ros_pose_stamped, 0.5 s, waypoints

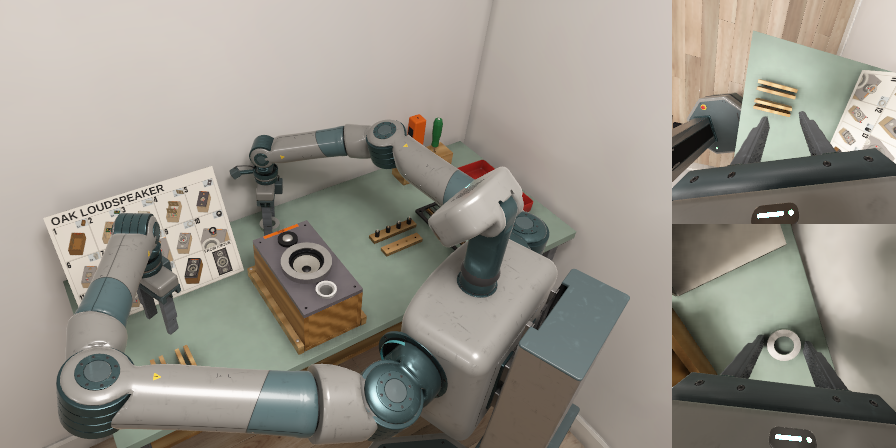R 780 -197 815, 0 0 -100, 64 -77 0, 74. L 600 304 987, 0 0 -100, 100 5 0, 56. Base. Camera -169 681 1990, 46 -58 -68, -77 -64 2
right_pose: {position: {x: 0.7800, y: -0.1968, z: 0.8147}, orientation: {x: -0.940, y: -0.340, z: 0.000, w: 0.001}}
right_gripper: {position: 0.0741}
left_pose: {position: {x: 0.6002, y: 0.3044, z: 0.9872}, orientation: {x: 0.689, y: 0.724, z: 0.001, w: 0.002}}
left_gripper: {position: 0.0560}
base: {forward: 0.0000, left: 0.0000, turn_left: 0.000}

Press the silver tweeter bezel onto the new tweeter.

right_pose: {position: {x: 0.7801, y: -0.1971, z: 0.8146}, orientation: {x: -0.940, y: -0.340, z: 0.000, w: 0.001}}
right_gripper: {position: 0.0488}
left_pose: {position: {x: 0.6003, y: 0.3045, z: 0.9871}, orientation: {x: 0.689, y: 0.725, z: 0.001, w: 0.001}}
base: {forward: -0.0001, left: -0.0001, turn_left: 0.000}
